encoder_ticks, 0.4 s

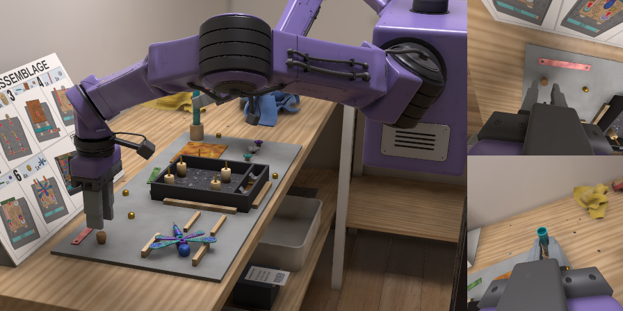R joints 128 35 27 125 -135 -77 153, 571 -243 110, 86 -22 -46, -24 -97 0, 16. L joints 117 46 43 88 -47 -77 52, 554 314 59, 0 0 -100, 1 -100 0, 28. Torso joints 684. Base. Camera 11 1278 597, 28 -89 -36, -95 -30 1
3503,2448,2354,3467,512,1174,3794,16,3377,2573,2537,3047,1512,1171,2638,28,684,0,0,2048

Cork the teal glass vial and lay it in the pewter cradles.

3557,2460,2354,3487,546,1189,3756,12,3345,2564,2528,3038,1488,1217,2623,28,684,0,0,2048
